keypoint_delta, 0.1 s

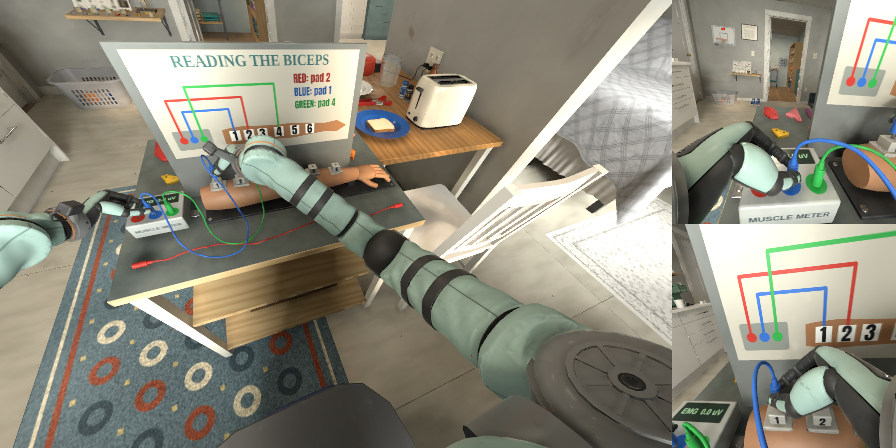R -262 360 440, -77 64 -5, -9 -3 100, 0, tips 13 31 104, 13 50 106, 5 38 52. L -408 415 359, 62 63 47, 57 5 -82, 1, tips 13 -29 104, 13 -48 106, 6 -38 53. Base. Camera 491, 7 77 63, 100 -8 0

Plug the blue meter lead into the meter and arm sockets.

R499510501499501504500501495t502528485i506471484 L500511501497499503502500495t503471486i506530484m500500500 B500500500
